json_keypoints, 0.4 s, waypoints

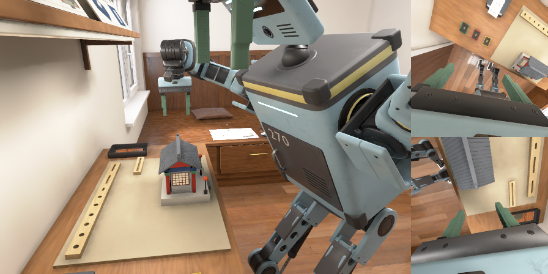R 355 -323 247, 0 1 -100, 97 -26 0, 70. L 438 229 459, 0 0 -100, 0 -100 0, 110. Base. Camera 592 573 478, -34 -88 -34, -93 37 -2
{"right": {"points": [355.2, -323.7, 366.9, 312.0, -311.2, 246.9, 399.0, -334.1, 246.9]}, "left": {"points": [437.8, 228.9, 579.5, 438.0, 163.7, 459.6, 438.0, 293.7, 459.4]}, "base": [0.0, 0.0, 0.000]}

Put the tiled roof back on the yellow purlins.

{"right": {"points": [351.2, -336.2, 363.3, 307.8, -325.0, 243.3, 394.8, -347.7, 243.4]}, "left": {"points": [439.1, 229.1, 579.8, 439.2, 164.0, 459.8, 439.1, 294.0, 459.8]}, "base": [0.2, 0.1, 0.000]}
